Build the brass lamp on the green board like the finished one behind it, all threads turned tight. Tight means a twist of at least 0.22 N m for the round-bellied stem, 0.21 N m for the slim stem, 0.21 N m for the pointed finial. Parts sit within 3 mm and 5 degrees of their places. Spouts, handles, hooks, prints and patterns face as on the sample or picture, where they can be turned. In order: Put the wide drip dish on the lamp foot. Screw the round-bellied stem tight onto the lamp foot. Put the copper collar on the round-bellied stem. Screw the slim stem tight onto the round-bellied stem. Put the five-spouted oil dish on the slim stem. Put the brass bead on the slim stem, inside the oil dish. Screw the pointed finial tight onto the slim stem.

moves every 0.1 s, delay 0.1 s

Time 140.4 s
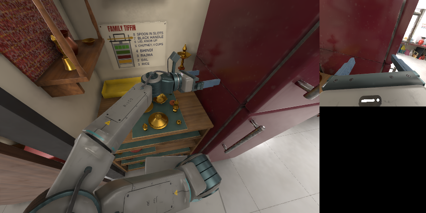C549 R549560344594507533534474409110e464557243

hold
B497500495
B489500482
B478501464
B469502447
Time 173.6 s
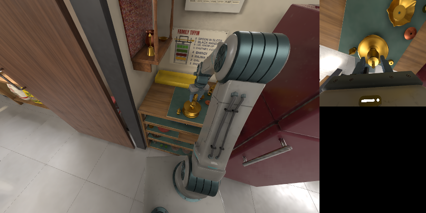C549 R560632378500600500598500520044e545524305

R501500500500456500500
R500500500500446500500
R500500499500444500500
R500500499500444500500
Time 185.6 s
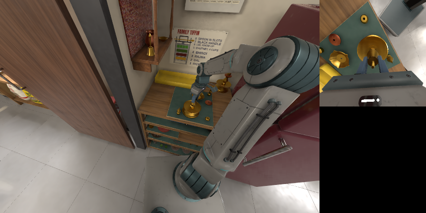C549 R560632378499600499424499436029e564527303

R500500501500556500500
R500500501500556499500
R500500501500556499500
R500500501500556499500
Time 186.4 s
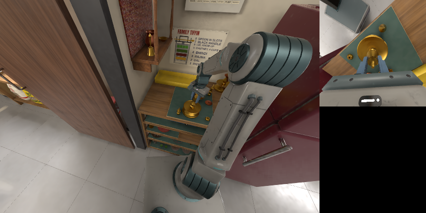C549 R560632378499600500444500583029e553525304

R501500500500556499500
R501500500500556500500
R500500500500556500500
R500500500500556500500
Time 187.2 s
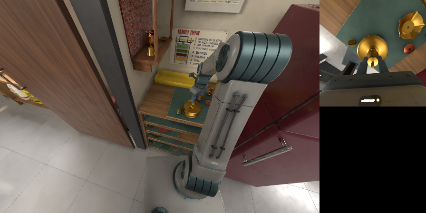C549 R560632378500600500588500547029e546525305

R500500500500522500500
hold
hold
R500500500500500500515
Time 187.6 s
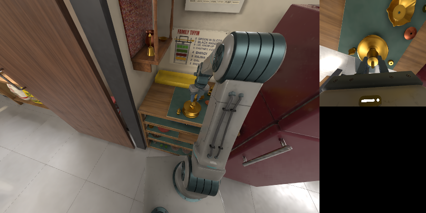C549 R560632378500600500598500519029e544525306

hold
hold
hold
R500500500500496500500
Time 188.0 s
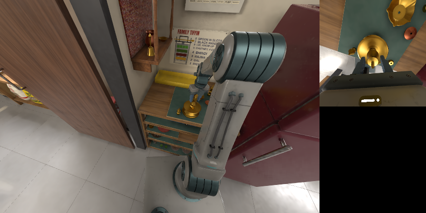C549 R560632378500600500598500519044e544525306

R500500500500476500500
R500500499500455500500e509500498
R500500499500446500500
R501500500500445500500
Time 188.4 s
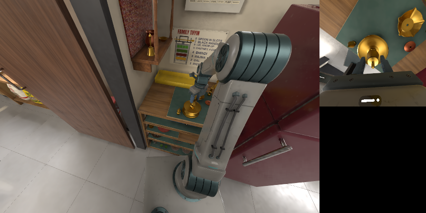C549 R560632378500600500580500560044e546525306

R500500500500444500500
R500500500500444500500
R500500500500444500500
R500500500499444500500e512502498
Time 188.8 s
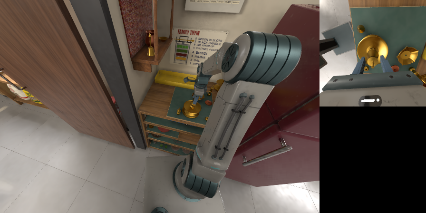C549 R560632378500600500510500600044e549525305

R500500500499444500500
R501500500500444500500
R500500500500444500500
R500500500500444500500
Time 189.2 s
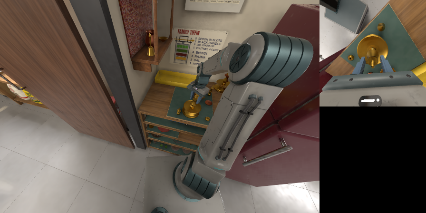C549 R560632378500600500432500574044e554525304

R500500500500444500500
R500500499500444500500e513502498
R500500500500444500500
R501500500500444500500
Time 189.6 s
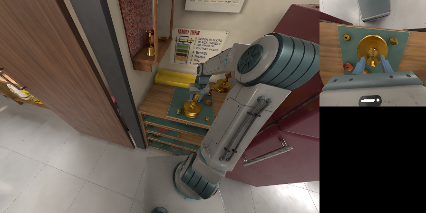C549 R560632378500600500400500499044e558526303

R500500500499444500500
R500500500499444500500
R500500501500444500500e516504498
R500500500500444500500
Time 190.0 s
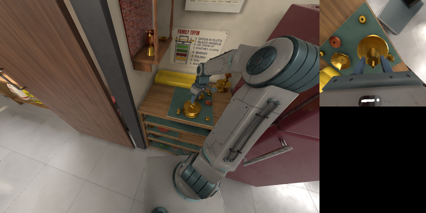C549 R560632378500600499434499425044e564527303

R500500500500444500500
R500500500500444500500
R500500500500444500500e520507498
R500500500500444500500
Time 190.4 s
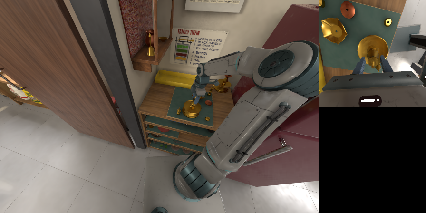C549 R560632378500600500512500401044e571529302

R500500500500444500500
R500500500500444500500
R500500500500444500500e526514499
R500500500500448500500
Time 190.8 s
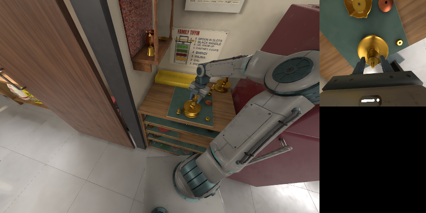C549 R560632378500600500582500442044e580533302

R500500500500468500500
R499500500500489500500
hold
R500500500500500500460
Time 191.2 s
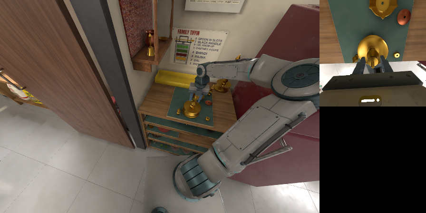C549 R560632378500600500598500478044e587537302

R500500500500500500460
R500500500500500500471
hold
R500500500500504500500
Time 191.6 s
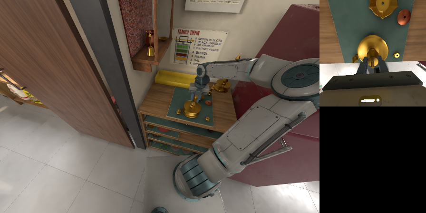C549 R560632378500600500598500478029e587537302

R500500500500524500500
R500500500500545500500
R500500500500554500500
R500500500500555500500
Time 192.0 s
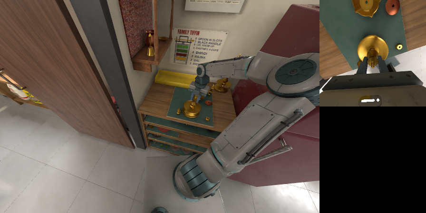C549 R560632378500600500579500438029e582534302

R500500500500556500500
R500500500500556500500
R500500500500556500500e482493501
R499500500500556500500
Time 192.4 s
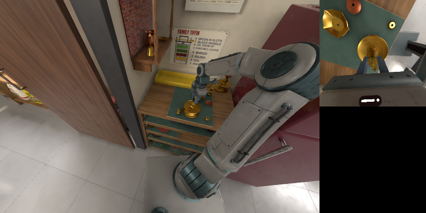C549 R560632378499600500507500400029e572530302

R499500500500556499500
R499500500500556499500
R499500500500556500500
R499500501501556500500
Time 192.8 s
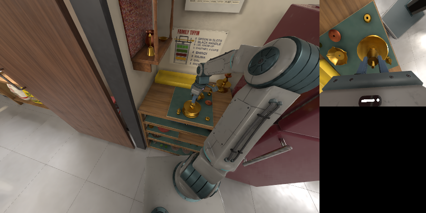C549 R560632378499600499431499428029e565527303

R499500501500556500500
R500500501500556500500e491498501
R500500501500556500500
R500500501500556500500
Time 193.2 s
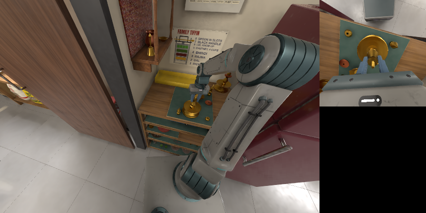C549 R560632378499600500400499504029e559526304

R500500501500556499500
R500500501500556499500
R500500501500556499500
R501500500500556500500
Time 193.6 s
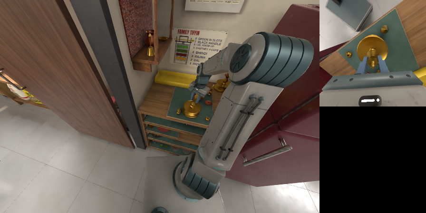C549 R560632378499600500436500577029e554525304

R501500500500556500500
R501500500500556500500
R500500500500556500500e494500502
R500500500500556500500
